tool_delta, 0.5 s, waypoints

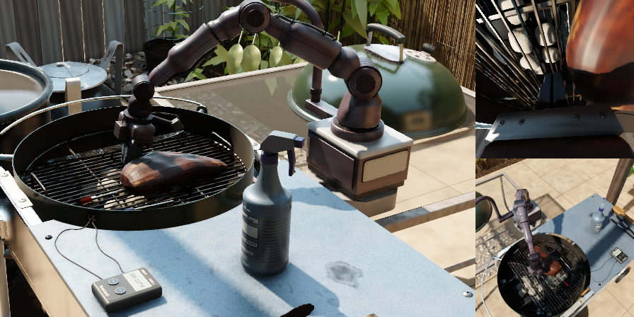R -237 822 1647, -19 98 -3, 52 8 -85, 2. Camera 1641, 1 44 90, 100 -2 0

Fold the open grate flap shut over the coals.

R498484485513498497504
